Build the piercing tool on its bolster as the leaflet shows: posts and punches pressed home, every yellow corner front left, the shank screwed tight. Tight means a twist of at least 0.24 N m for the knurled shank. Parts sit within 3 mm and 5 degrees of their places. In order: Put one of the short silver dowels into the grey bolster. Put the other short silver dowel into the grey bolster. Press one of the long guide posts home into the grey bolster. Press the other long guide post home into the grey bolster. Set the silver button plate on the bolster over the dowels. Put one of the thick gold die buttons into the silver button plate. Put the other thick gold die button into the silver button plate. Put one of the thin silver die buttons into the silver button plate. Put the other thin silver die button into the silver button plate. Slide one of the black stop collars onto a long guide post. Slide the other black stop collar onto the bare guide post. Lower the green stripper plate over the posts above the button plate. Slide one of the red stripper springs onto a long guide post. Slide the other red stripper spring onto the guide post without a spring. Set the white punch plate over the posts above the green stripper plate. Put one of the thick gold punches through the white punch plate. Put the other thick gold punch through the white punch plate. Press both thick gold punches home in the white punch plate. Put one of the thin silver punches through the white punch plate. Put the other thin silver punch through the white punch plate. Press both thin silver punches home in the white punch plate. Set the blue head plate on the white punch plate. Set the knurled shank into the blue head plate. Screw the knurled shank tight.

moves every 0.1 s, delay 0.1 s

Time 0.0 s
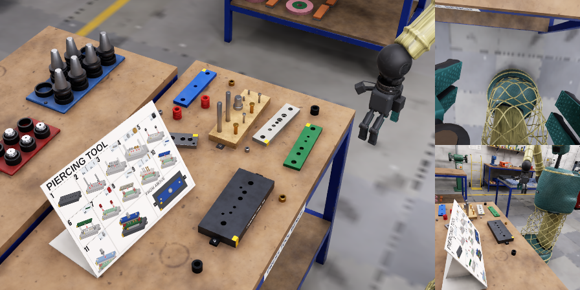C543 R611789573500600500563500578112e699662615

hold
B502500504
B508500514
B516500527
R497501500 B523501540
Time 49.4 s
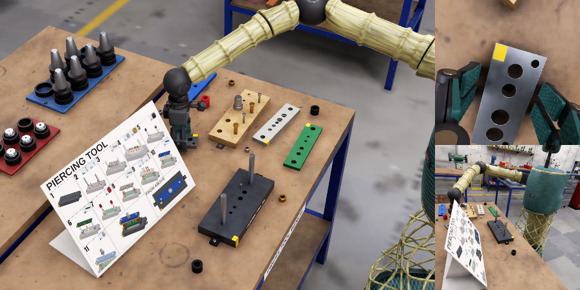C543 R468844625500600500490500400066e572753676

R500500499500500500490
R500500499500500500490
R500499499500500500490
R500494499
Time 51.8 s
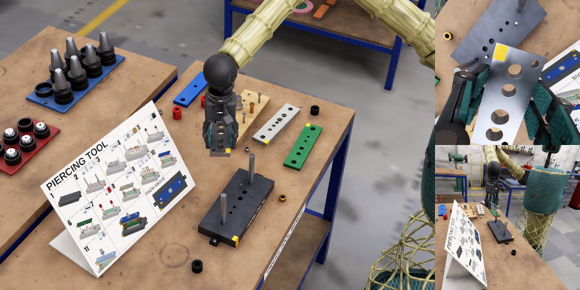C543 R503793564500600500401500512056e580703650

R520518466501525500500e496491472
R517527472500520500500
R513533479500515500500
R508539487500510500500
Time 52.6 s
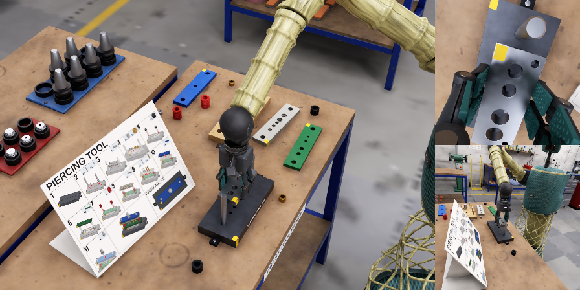C543 R511824549500600500412500547056e572709635

R501522500
R501514500
R501507500
R501501500
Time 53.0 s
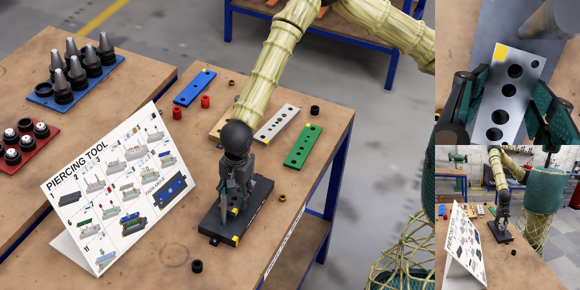C543 R511832549500600500412500547056e570712633

hold
hold
R500498501
R500499501
R501499500
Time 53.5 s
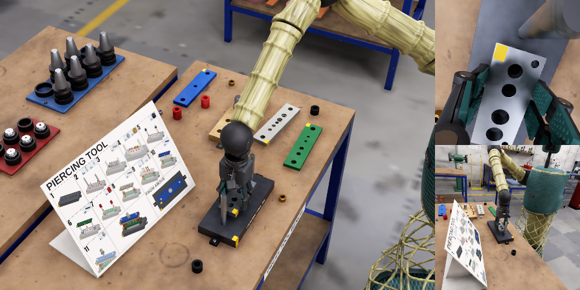C543 R512833549500600500412500547056e570712633

R501500500
R501501500
R500502500e497505501
R500502500
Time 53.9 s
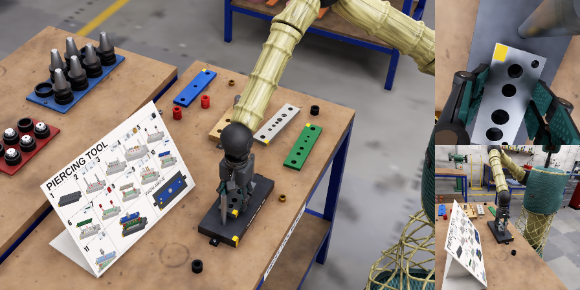C543 R512834550500600500412500547056e569713633

R501502500
R501502500
R501503500501500500500
R500502500
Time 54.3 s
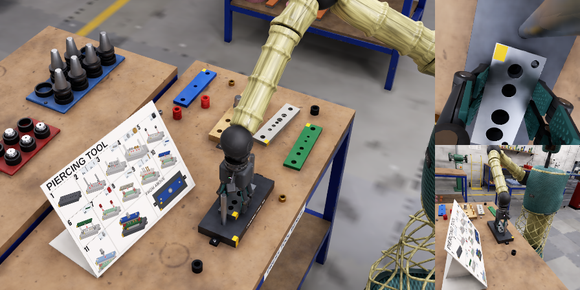C543 R512836550500600500412500547056e568714633

R500501500
hold
hold
R500501500500500500513
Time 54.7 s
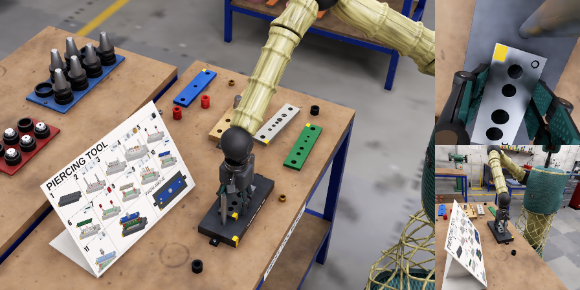C543 R512837550500600500411500546056e568715633

R500500500
hold
R500499500
R500494500
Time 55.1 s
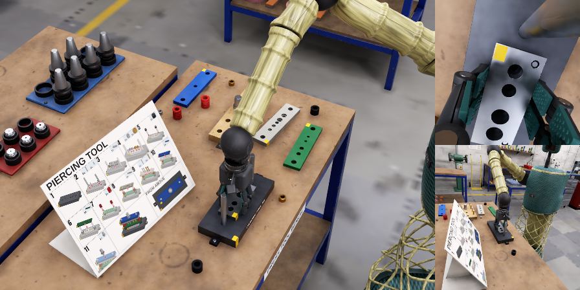C543 R512837550500600500411500546061e568714633

R501486500
R501473500
R500461501e511483508
R500453509e515481515
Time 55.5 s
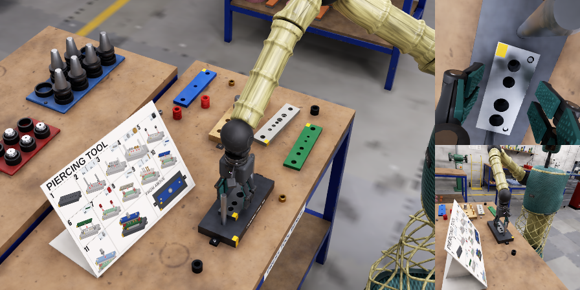C543 R512826550499600500411500547069e572709635

R500450519500500499500e519479522
R500454534e522481532
R500462547e523485539
R499473556e524491544
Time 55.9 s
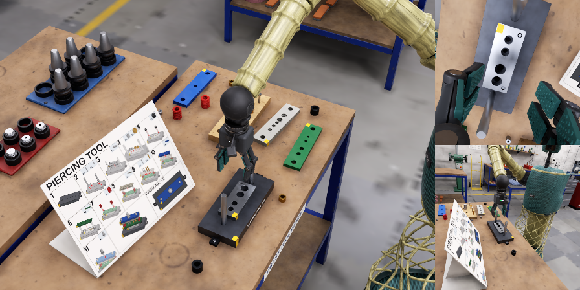C543 R512806564500600500411500546069e581701648

R499482561e524496546
R500490564e523500545
R499494564e523503544
R500498564e522506542
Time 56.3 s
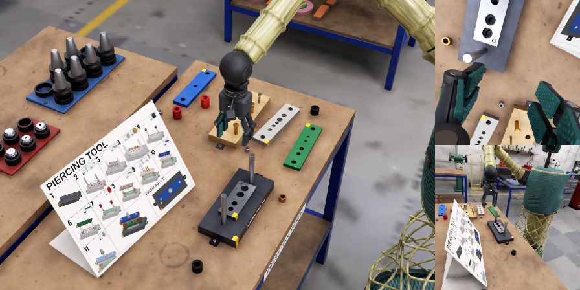C543 R511801590500600499411500546069e592700668

R500502565e523508540
R499504564e522510538
R500506563e522512536
R500508563e522513534
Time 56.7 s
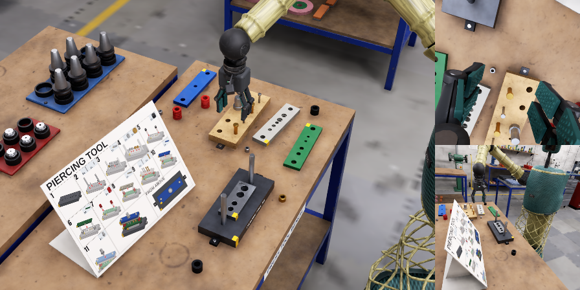C543 R511802618500600499411500546069e602705686

R500510563e521515533
R499512563e520516531
R500514563e519516528
R500515563e519517526
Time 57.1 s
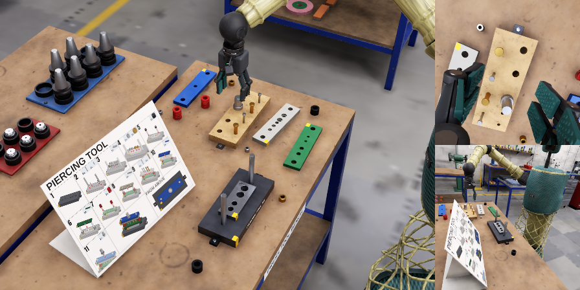C543 R511807643500600499411501546069e609710697

R500515562e518518525
R500518560e516519523
R500519560e514519520
R500521559e513519518
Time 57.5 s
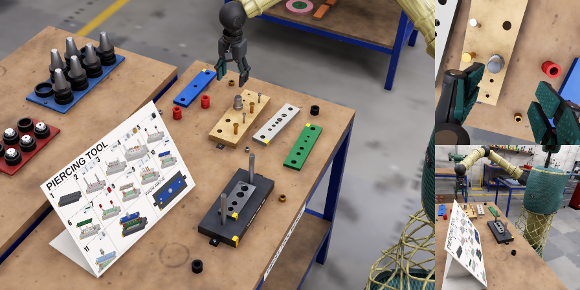C543 R511815673500600499411501546069e618720710

R500522557e511520516
R500523551e508518513
R500524543e505517510
R500523533e501515507
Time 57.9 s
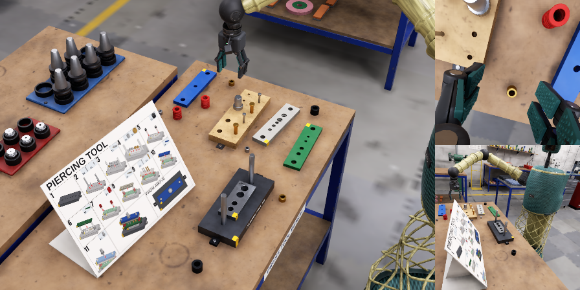C543 R511825696500600499411501546069e622729716

R500521522e499513505
R500515510
R500511502
hold
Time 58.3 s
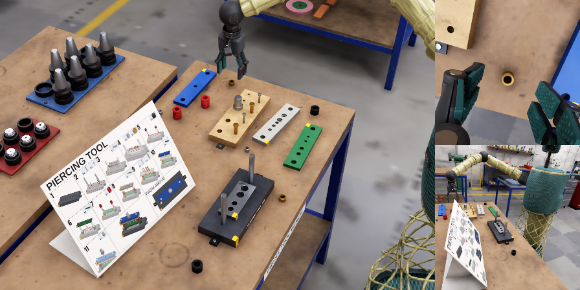C543 R511833702500600500411501546069e621733718

R500501498
hold
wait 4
R500499498
hold
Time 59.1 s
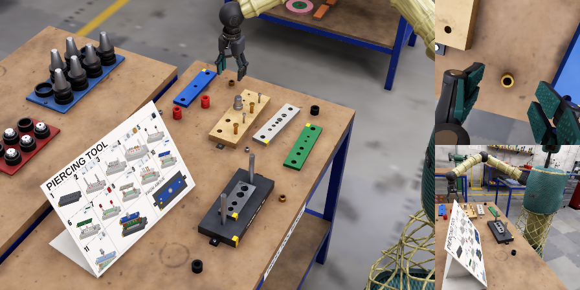C543 R510833702500600500411500547069e621733718

R500499499
hold
hold
R501505500500500500482
R501511500
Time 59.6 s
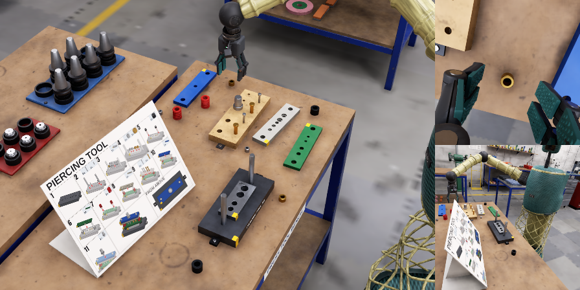C543 R510833702500600500411500547069e621733718

R500516500
R500517500
R500513500
R500508499
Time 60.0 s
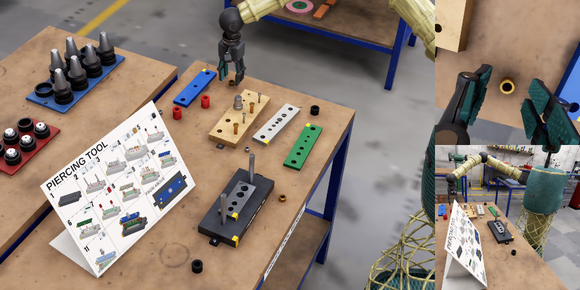C543 R510840702500600500411501547051e619735717

R501503499
hold
hold
hold
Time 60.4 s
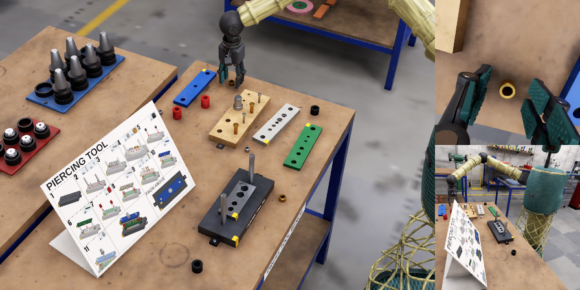C543 R511842702500600500411500546051e619735717

R500500499500500500460
R500500499500500500460
R500499499500500500460
R500499499500500500465
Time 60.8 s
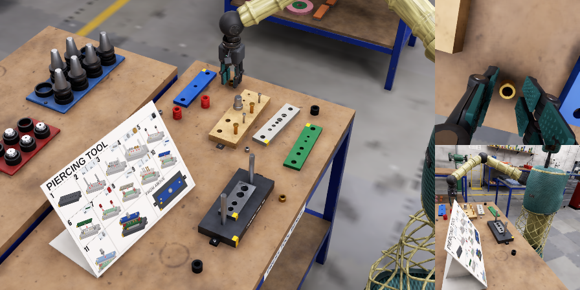C543 R511842702500600500411500546022e619735717

hold
hold
R500498500
R500493499
R501487496
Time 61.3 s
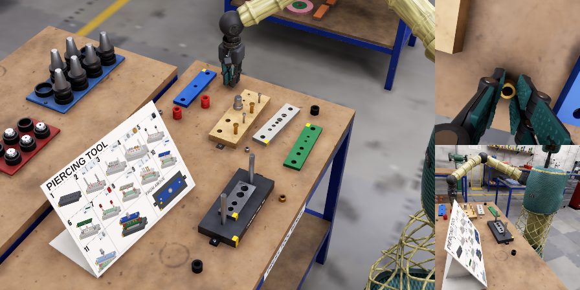C543 R510842702500600500411500547018e619735717

R501479486e503492499
R501472475e503487497
R502466463e501481493
R502464453e499478490
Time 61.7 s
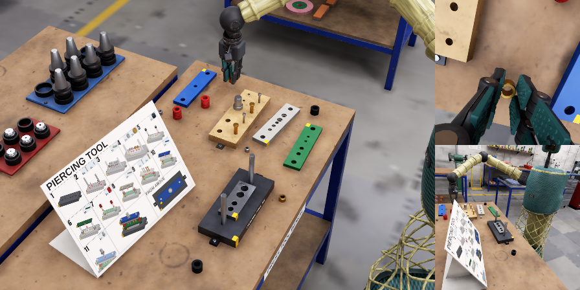C543 R511834697500600500411500546018e620731717

R502465447e496477487
R503467446e494477485
R503469445e492478484
R503471444e490479482
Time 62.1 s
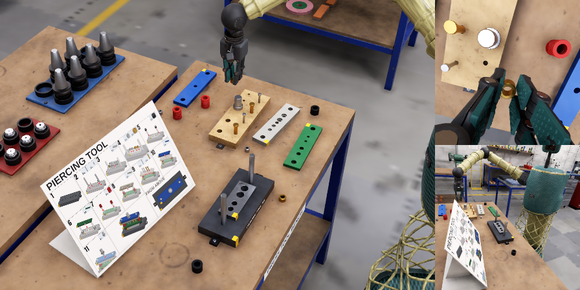C543 R512817672500600500411500546018e618719710

R503472442e489479480
R503474442e488479478
R503474442e486480477
R503476442e485480475
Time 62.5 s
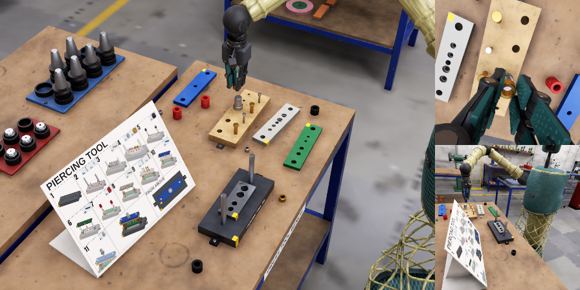C543 R514806648500600500411500547018e613710700

R503478441e485481473
R503480440500500500500e484482471
R503481440e483483470
R502483440e483483468
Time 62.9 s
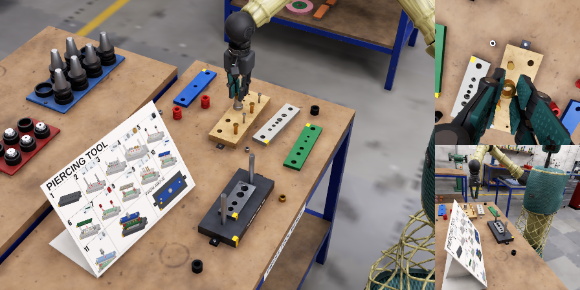C543 R515798625500600501412500547018e608703691

R503486439e483485466
R503489439e482487464
R503492439e481488463
R503497438e480491461
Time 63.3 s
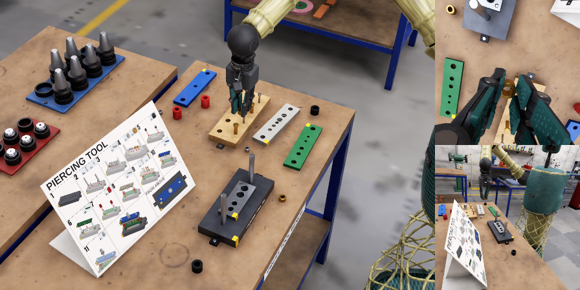C543 R517791596500600501411500547018e598695671

R503506440e479495460
R503515443e478500461
R503527453e477506466
R502536465e478511474
